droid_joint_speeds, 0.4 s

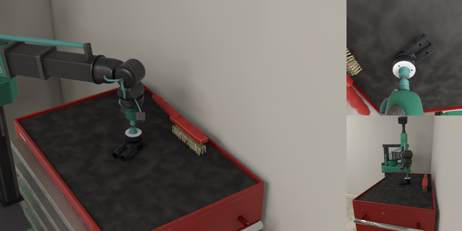R joints -30 96 108 157 0 -96 30, 689 373 51, 0 0 -100, 0 -100 0, 0. Torso joints 623. Camera 1940 -275 985, -72 45 -53, 54 84 -1

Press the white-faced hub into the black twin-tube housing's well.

[0.00, -0.02, -0.001, -0.001, 0.00, 0.02, 0.00, 1.00, 0.000]
